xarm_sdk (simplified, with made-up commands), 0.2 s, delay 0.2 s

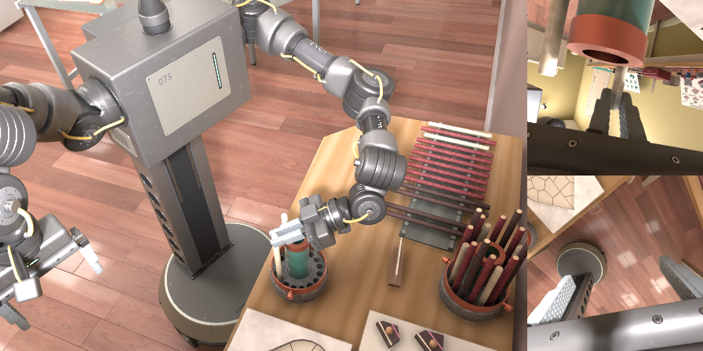R 420 -479 1248, 0 0 -100, 0 -100 0, 110. L 473 -95 1017, -59 -71 -38, 77 -64 0, 13. Base. Camera 901 -459 1813, -53 44 -73, 71 70 -10
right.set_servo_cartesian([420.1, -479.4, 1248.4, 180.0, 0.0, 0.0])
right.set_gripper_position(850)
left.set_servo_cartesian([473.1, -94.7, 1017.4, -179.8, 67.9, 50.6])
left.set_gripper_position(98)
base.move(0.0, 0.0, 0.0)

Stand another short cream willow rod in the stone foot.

right.set_servo_cartesian([420.2, -479.6, 1248.3, 180.0, 0.0, 0.0])
left.set_servo_cartesian([472.8, -94.4, 997.2, -179.7, 67.9, 50.7])
left.set_gripper_position(0)
